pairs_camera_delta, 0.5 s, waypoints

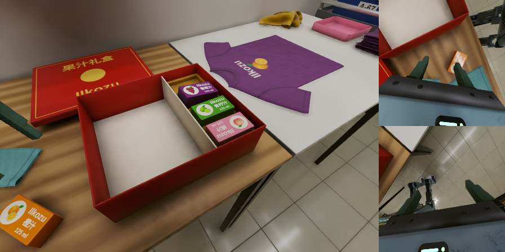R 365 -5 134, 0 66 75, 100 4 -3, 110. L -263 38 256, 37 66 65, -18 74 -65, 62. Base. Head 3 49. Camera 339, 0 -66 -75

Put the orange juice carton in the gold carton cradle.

R: position x=+0 y=+0 z=+0 | L: position x=-26 y=+69 z=-3 rotation rx=-0.1 ry=+7.1 rz=+8.1 | base forward=+0 left=+0 turn_left=+0.0
